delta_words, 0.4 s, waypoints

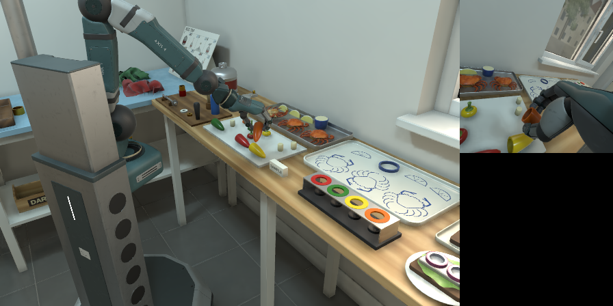R 74 487 1111, 24 92 30, 95 -15 -29, 29, tips 16 24 124, 24 68 126, 7 68 125. Base. Camera 605, -2 46 89, 100 4 0

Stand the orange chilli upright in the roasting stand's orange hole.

R right 57 up 6 near 97 tipaway 12 cw 21 tipright 9 close 15t501504499i499498499m500498499 B500500500
